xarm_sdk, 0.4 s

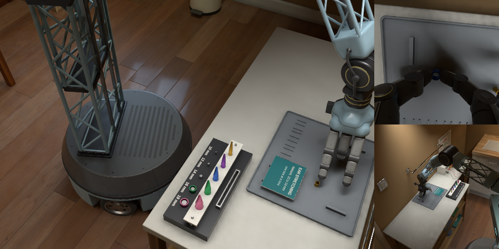R 766 -436 43, 11 -4 -99, -36 -93 0, 11, tips 0 -20 175, 30 108 169, 0 15 177, -30 114 166. Base. Camera 406 -1126 881, -7 66 -75, 100 10 0
arm.set_servo_cartesian([765.9, -435.8, 43.3, -179.8, -6.6, -21.2])
arm.set_gripper_position(63)
arm.move_thumb(0.0, -19.9, 175.3)
arm.move_index(30.3, 108.4, 169.2)
arm.move_middle(0.0, 14.7, 177.2)
arm.move_ring(-30.3, 114.1, 166.0)
base.move(0.0, 0.0, 0.0)

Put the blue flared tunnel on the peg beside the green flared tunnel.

arm.set_servo_cartesian([766.3, -435.8, 52.4, -179.8, -6.6, -21.1])
arm.set_gripper_position(0)
arm.move_thumb(0.0, -17.6, 174.5)
arm.move_index(30.3, 105.9, 170.9)
arm.move_middle(0.0, 11.3, 176.1)
arm.move_ring(-30.3, 112.9, 166.1)
base.move(0.2, 0.0, 0.0)
